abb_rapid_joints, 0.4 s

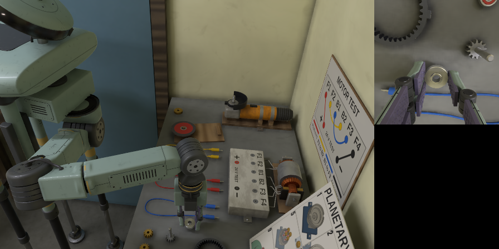R joints 77 107 -81 110 -71 92 -74, 652 -149 890, 0 0 -100, -95 -32 0, 30. Torso joints 579. Base. Camera 814 -666 1633, -26 76 -60, 95 32 1
MoveAbsJ [76.8,107.4,-81.1,109.8,-70.7,92.3,-74.2], vmax, fine, tool0;
g_MoveTo 29.7;
Set_torso [579.1];
Set_base [0.0,0.0,0.0];

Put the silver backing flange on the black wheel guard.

MoveAbsJ [69.6,112.8,-75.4,109.1,-63.7,95.6,-65.3], vmax, fine, tool0;
g_MoveTo 18.8;
